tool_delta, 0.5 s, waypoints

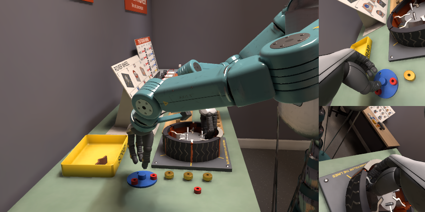R 149 346 857, 0 100 -3, 29 -3 -96, 6, tips 15 37 125, 23 58 125, 7 59 125. L -55 342 670, 0 100 0, 48 0 -88, 23, tips 15 -28 124, 23 -66 125, 6 -65 125. Base. Camera 387, -1 27 96, 100 2 0

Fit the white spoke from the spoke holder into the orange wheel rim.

R500500501500500500494t500499500i501500500m501500500 L500500511500500501501t500500500 B500500500
